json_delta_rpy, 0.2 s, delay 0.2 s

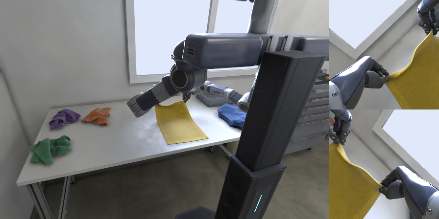R 682 -118 916, 28 8 -96, 92 27 29, 0, tips 15 39 125, 21 50 126, 4 48 125, -13 47 121, -28 49 109. L 685 106 919, 28 -9 -95, -91 29 -30, 0, tips 18 -42 125, 23 -56 127, 3 -46 123, -12 -47 122, -27 -49 109. Base. Camera -453 514 1491, 82 -34 -46, -36 -93 4

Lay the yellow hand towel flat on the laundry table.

{"right": {"position": {"x": -18.9, "y": -0.3, "z": -2.5}, "rotation": {"roll": 0.1, "pitch": -1.1, "yaw": 0.0}}, "left": {"position": {"x": -17.6, "y": 1.9, "z": -2.5}, "rotation": {"roll": -0.3, "pitch": -0.7, "yaw": -0.3}}}
